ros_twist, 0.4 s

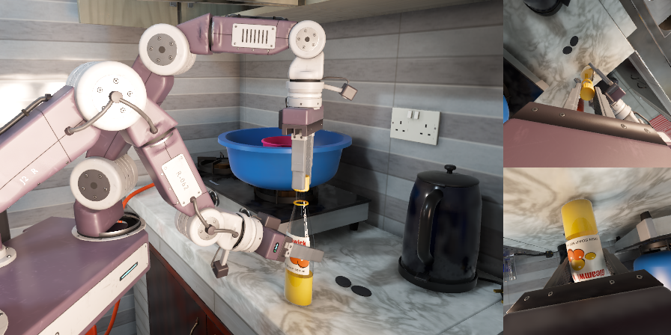R 460 255 1033, 61 67 -42, -74 67 0, 67. L 453 245 1180, 0 0 -100, -20 -98 0, 28. Camera 529 -519 1393, -22 95 -24, 97 23 0

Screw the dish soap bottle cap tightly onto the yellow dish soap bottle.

right_twist: {linear: {x: 0.000, y: 0.000, z: 0.000}, angular: {x: 0.00, y: 0.00, z: 0.00}}
right_gripper: {position: 0.057}
left_twist: {linear: {x: 0.001, y: 0.000, z: -0.026}, angular: {x: 0.00, y: 0.00, z: 0.00}}
left_gripper: {position: 0.000}
